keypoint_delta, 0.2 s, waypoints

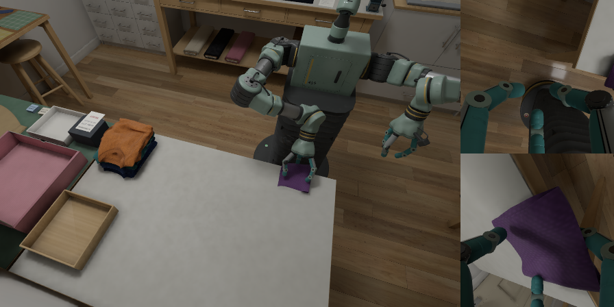R 272 847 513, -17 82 -55, 95 28 13, 87, tips 0 -52 147, 44 26 147, -45 26 146. L 568 683 504, -7 98 -20, -88 -15 -45, 38, tips 0 27 147, 23 -14 146, -23 -14 147. Base. Camera 863, 0 81 59, 100 0 0

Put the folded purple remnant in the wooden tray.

R502498504523506504477493498t500511499i488493499m512493499 L500500500504501502496500498t500499500i500501500m500501500 B500500500
